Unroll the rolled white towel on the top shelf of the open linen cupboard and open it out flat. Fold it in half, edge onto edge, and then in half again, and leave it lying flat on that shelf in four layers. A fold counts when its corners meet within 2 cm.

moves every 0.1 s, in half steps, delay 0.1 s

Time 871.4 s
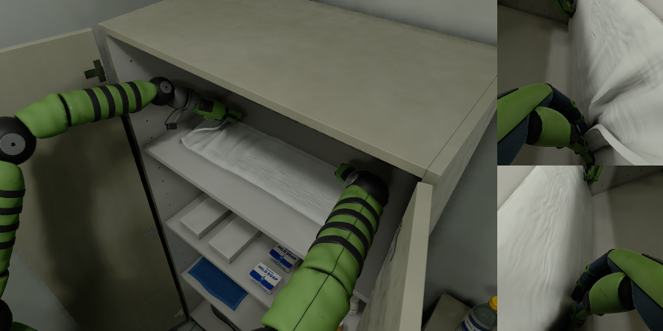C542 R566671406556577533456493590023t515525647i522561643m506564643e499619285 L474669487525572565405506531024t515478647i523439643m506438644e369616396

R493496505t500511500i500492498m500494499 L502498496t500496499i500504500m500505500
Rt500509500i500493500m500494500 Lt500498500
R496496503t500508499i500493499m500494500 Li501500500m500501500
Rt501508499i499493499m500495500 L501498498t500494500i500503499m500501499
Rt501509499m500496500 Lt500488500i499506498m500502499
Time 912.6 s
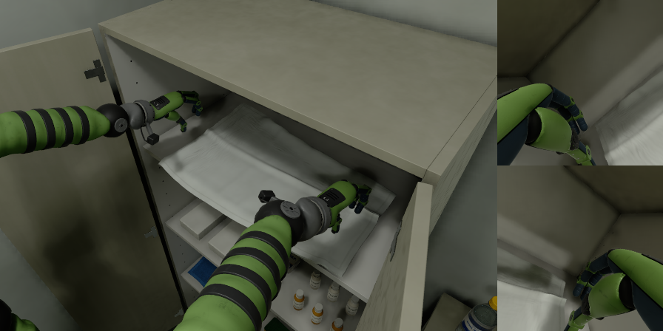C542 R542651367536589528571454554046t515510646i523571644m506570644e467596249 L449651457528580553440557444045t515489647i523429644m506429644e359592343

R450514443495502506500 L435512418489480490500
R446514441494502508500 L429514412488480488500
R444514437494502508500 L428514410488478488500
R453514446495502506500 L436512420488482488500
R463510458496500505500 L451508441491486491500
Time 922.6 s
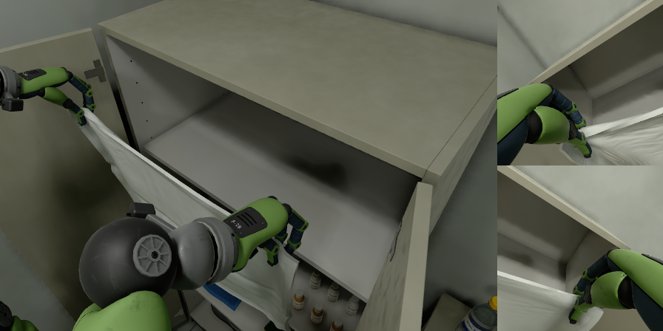C542 R504611322527594521575465557000t515535646i523549643m506550643e471609208 L406610408517594529452534419003t515465646i523447643m506447643e357601289

hold
hold
hold
hold
hold
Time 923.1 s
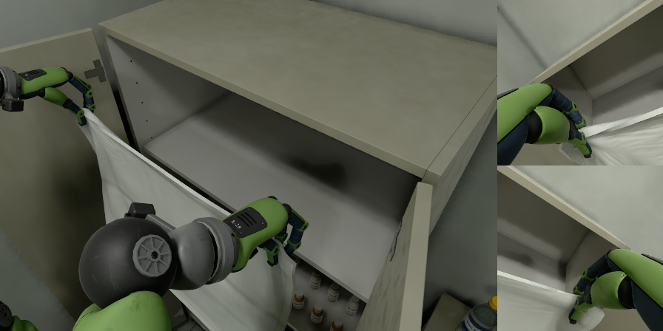C542 R504611322527594521575465557000t515535646i523549643m506550643e471609208 L406610408517594529452534419003t515465646i523447643m506447643e357602289

hold
hold
hold
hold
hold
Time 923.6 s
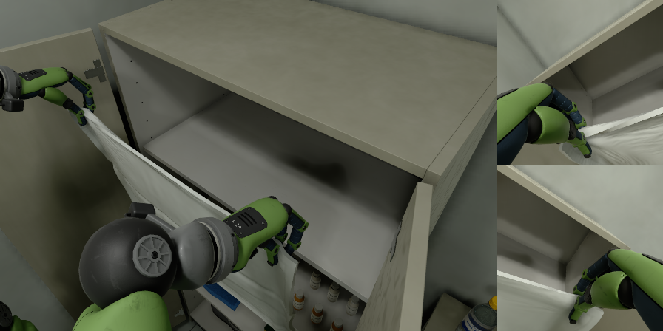C542 R504611322527594521575465557000t515535646i523549643m506550643e471609208 L406610408517594529452534419003t515465646i523447643m506447643e357602289

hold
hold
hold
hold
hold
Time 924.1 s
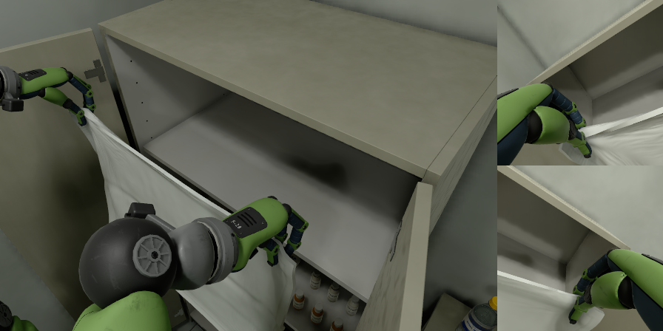C542 R504611322527594521575465557000t515535646i523549643m506550643e471609208 L406610408517594529452534419003t515465646i523447643m506447643e357602288

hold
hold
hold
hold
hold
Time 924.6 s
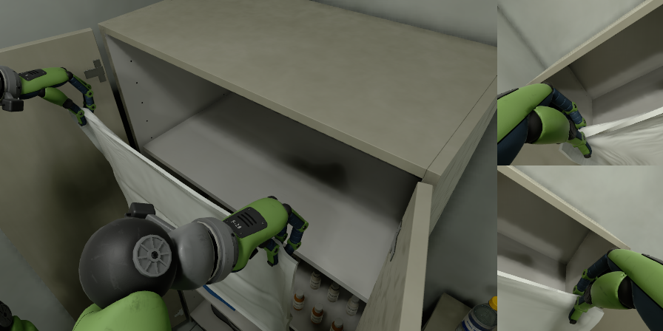C542 R504611322527594521575465557000t515535646i523549643m506550643e471609208 L406610408517594529452534419003t515465646i523447643m506447643e357602289

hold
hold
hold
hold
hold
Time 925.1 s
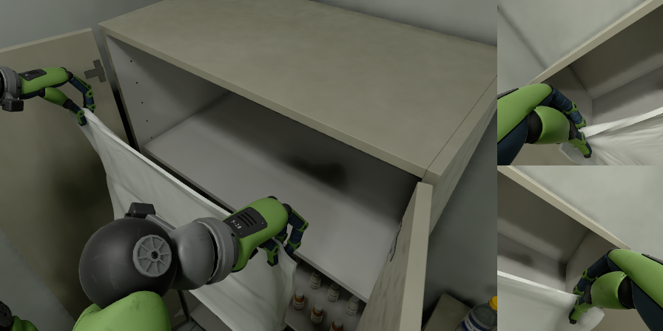C542 R504611322527594521575465557000t515535646i523549643m506550643e471609208 L406610408517594529452534419003t515465646i523447643m506447643e357602289

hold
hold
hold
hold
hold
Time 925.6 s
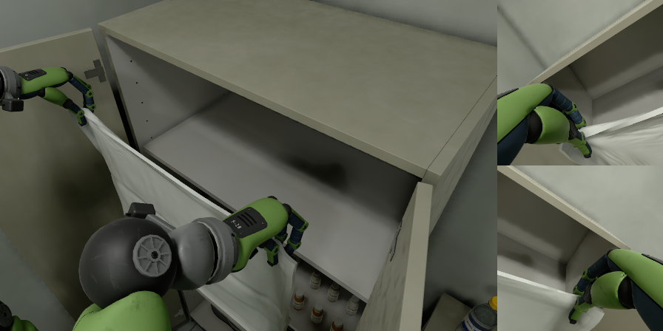C542 R504611322527594521575465557000t515535646i523549643m506550643e471609208 L406610408517594529452534419003t515465646i523447643m506447643e357602289

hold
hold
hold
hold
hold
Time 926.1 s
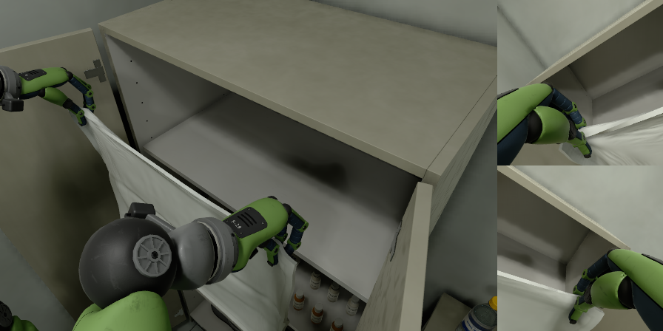C542 R504611322527594521575465557000t515535646i523549643m506550643e471609208 L406610408517594529452534419003t515465646i523447643m506447643e357602289

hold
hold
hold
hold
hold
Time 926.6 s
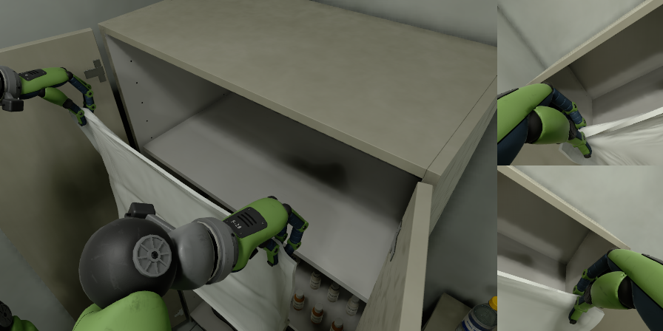C542 R504611322527594521575465557000t515535646i523549643m506550643e471609208 L406610408517594529452534419003t515465646i523447643m506447643e357602289

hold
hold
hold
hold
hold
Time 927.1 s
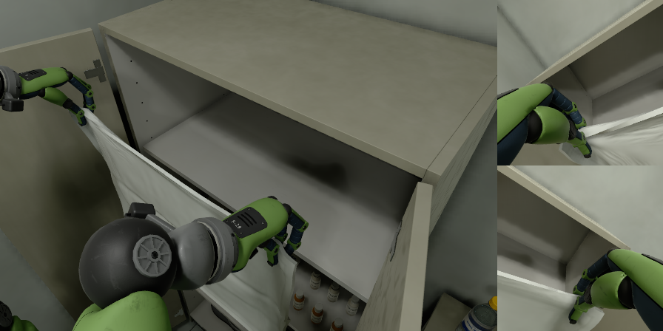C542 R504611322527594521575465557000t515535646i523549643m506550643e471609208 L406610408517594529452534419003t515465646i523447643m506447643e357602289

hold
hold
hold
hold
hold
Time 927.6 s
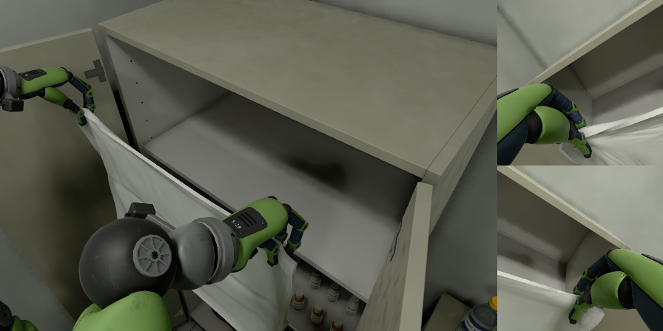C542 R504611322527594521575465557000t515535646i523549643m506550643e471609208 L406610408517594529452534419003t515465646i523447643m506447643e357602289

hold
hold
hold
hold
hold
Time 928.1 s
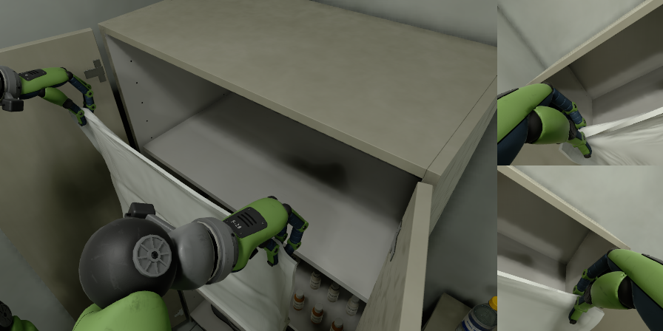C542 R504611322527594521575465557000t515535646i523549643m506550643e471609208 L406610408517594529452534419003t515465646i523447643m506447643e357602289

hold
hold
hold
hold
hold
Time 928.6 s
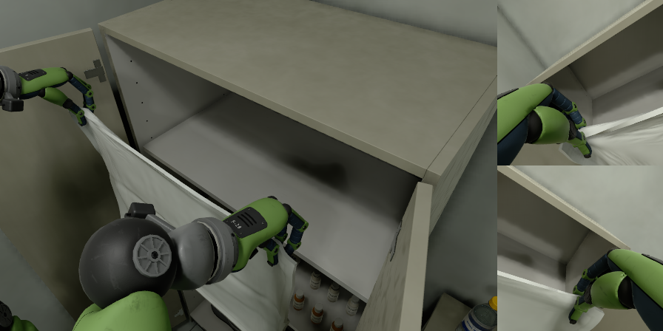C542 R504611322527594521575465557000t515535646i523549643m506550643e471609208 L406610408517594529452534419003t515465646i523447643m506447643e357602289

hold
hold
R506506510 L505506509
R515514520501500498500 L513514519503500499500
R529528541502500496500 L528530538504500497500
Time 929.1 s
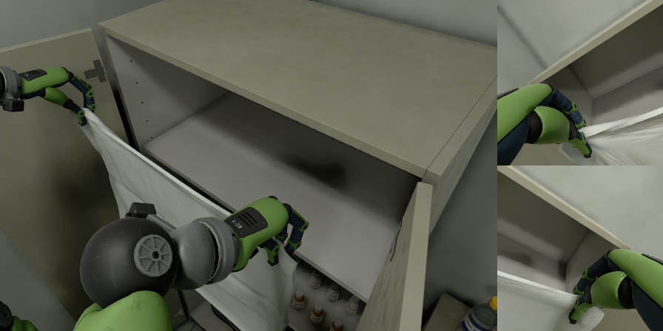C542 R505612323527594521575465557000t515535646i523549643m506550643e471609209 L407611409517594530452534419003t515465646i523447643m506447643e357601289

R542540556505498494500 L540540555507500495500
R554550568506498492500 L550550566507502495500
R560554573506498492500 L555554571510502494500
R561556576506500492500 L556558572509502495500
R561556576508500493500 L556558572510500494500
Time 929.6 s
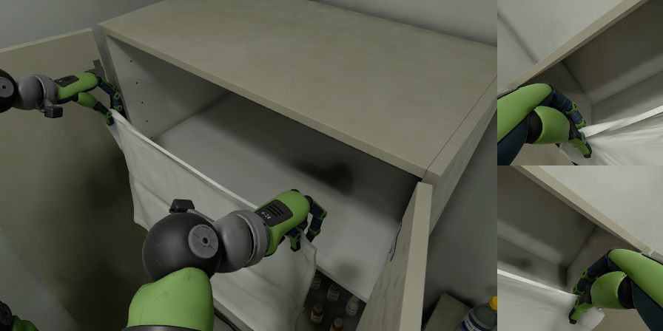C542 R516622336532592524572460556000t515535646i523549643m506550643e469605215 L418621422521592534453540422003t515465646i523447643m506447643e359598297

R561556576509500491500 L556556573510500494500
R561556576507498490500 L556556573510500494500
R561556576507498490500 L556556572510502494500
R561556576506498492500 L556556572510502494500
R562556574508500493500 L558556573509502495500
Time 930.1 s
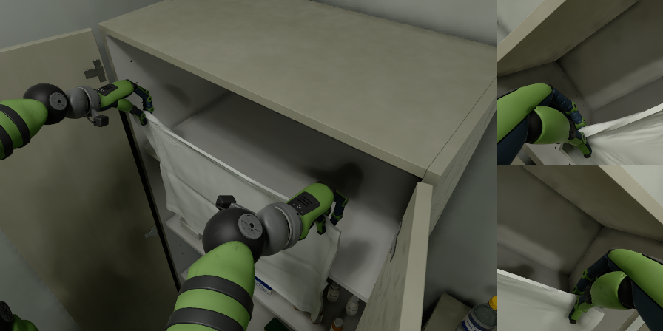C542 R530634353537588529569453555000t515535646i523549643m506550643e466599229 L431634438524588540454547425003t515464646i523447643m506447643e362594313

R562554574505500494500 L558554573507500495500
R564554575505500494500 L562554574
R564554575 L562552574504500495500
R564552575e494492615 L564552575
R565552573504500497500e495498620 L564552575504500497500
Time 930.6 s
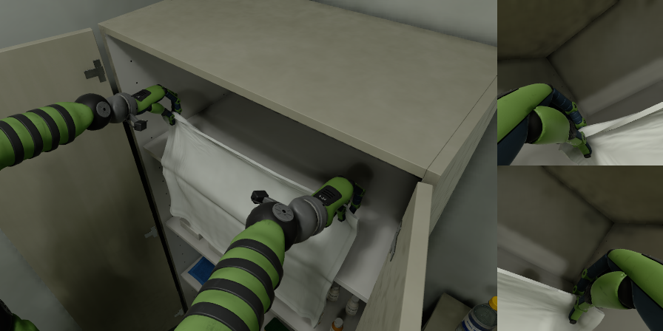C542 R544646369540586531568450554000t515535646i523549643m506550643e466595251 L445645454526586543455551426003t515464646i523447643m506447643e369593332

R565550573 L564552575504500497500
R565550573 L564552575
R565548573 L564548575
R564544571 L563542572
R562534570500500500500 L561534572498502499500
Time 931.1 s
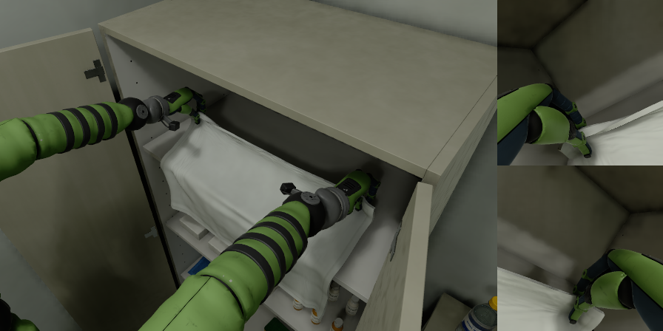C542 R560658387540586532567449553000t515535646i523549643m506550643e467598276 L461657472527586544456552427003t515464646i523447643m506447643e381598350

R561526567499500502500 L560528569497502501500
R559520566496500503500 L557524570495500502500
R559518566496500505500 L558522568494500504500
R559518566495500506500 L558520568494500504500
R559518566497500507500 L558518568494500504500
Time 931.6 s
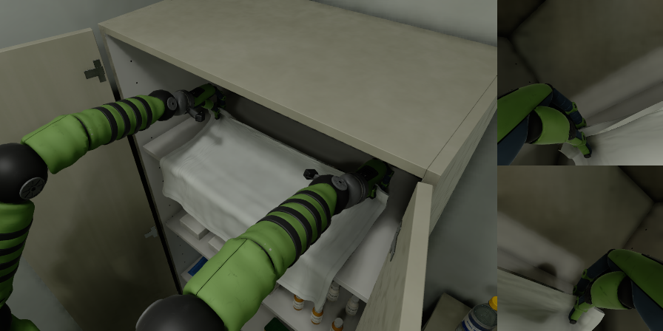C542 R571663400538588529569452554000t515535646i523549643m506550643e478608292 L472662485525588541454548425003t515464646i523447643m506447643e396609364

R559518566495500506500 L556518567494500504500
R559516566496500505500 L557518565494500504500
R555516565496500505500 L555518565494500504500e565596572
R552516558497500505500 L551518560494500504500e555600575
R542512547497500505500 L541514549495500502500e539588567
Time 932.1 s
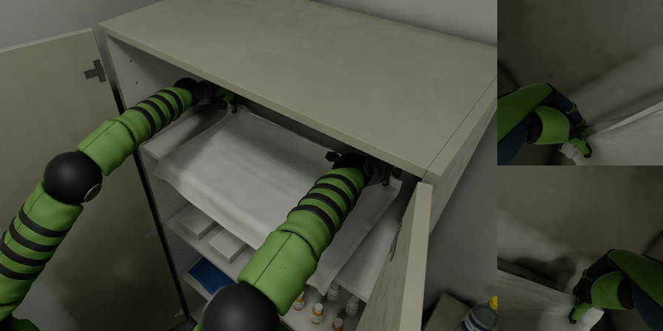C542 R584667414534591526571458556000t515535646i523549643m506550643e493626305 L485667499522591536453542423003t515465646i523447643m506447643e411627377

R531508533 L528510534e520568554
R515502516 L514502518e510542534
L504498506500500500500
hold
hold
